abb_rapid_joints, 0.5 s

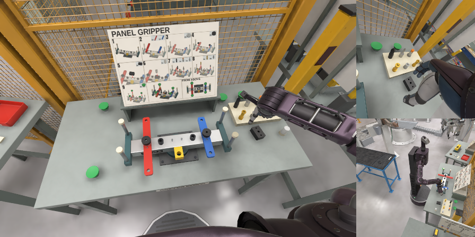R joints 39 70 -57 110 37 -79 100, 451 -365 165, 2 12 -99, 58 -81 -8, 55, tips 13 5 104, 20 73 105, 5 73 105, -8 34 55, -18 33 50. Torso joints 809. Base. Head -8 55. Camera 122 -14 692, 57 -8 -82, -14 -99 0
MoveAbsJ [38.9,70.2,-57.3,110.4,36.6,-79.2,99.5], vmax, fine, tool0;
g_MoveTo 55.0;
Set_thumb [12.5,5.3,104.3];
Set_index [19.9,72.9,105.1];
Set_middle [5.1,72.9,105.0];
Set_ring [-8.2,33.8,55.2];
Set_little [-18.0,32.9,49.9];
Set_torso [809.5];
Set_base [0.0,0.0,0.0];
Set_head [-8.1,55.0];

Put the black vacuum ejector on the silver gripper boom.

MoveAbsJ [34.6,66.3,-55.6,94.3,36.1,-77.0,111.8], vmax, fine, tool0;
g_MoveTo 55.4;
Set_thumb [11.8,5.5,104.0];
Set_index [20.8,72.6,105.1];
Set_middle [4.9,73.0,104.7];
Set_ring [-8.2,33.7,55.2];
Set_little [-17.8,32.9,49.8];
Set_base [0.0,-0.1,0.0];
Set_head [-8.0,54.9];
